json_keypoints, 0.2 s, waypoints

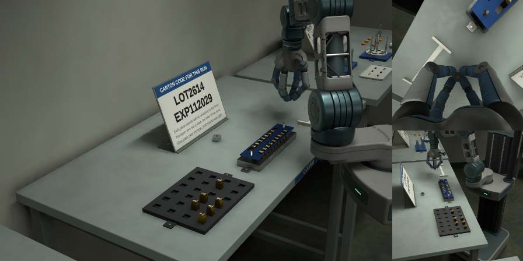R 239 -355 992, 0 -1 -100, 74 -67 0, 19, tips 0 -18 156, 19 0 157, 0 20 157, -19 0 157. Base. Camera 706 1186 1604, -9 -90 -42, -99 11 -3
{"arm": {"points": [238.7, -354.2, 1112.1, 224.1, -342.0, 992.1, 253.0, -367.9, 992.2], "thumb": [0.0, -18.2, 156.0], "index": [18.8, 0.0, 156.7], "middle": [0.0, 19.7, 156.5], "ring": [-19.0, 0.0, 156.9]}, "base": [0.0, 0.0, 0.000]}

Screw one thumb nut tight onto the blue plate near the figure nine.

{"arm": {"points": [259.9, -302.4, 1114.1, 250.4, -294.3, 994.1, 268.6, -310.2, 994.0], "thumb": [0.0, 7.9, 139.9], "index": [-21.5, 0.0, 125.6], "middle": [0.0, -19.6, 127.0], "ring": [22.0, 0.0, 125.6]}}
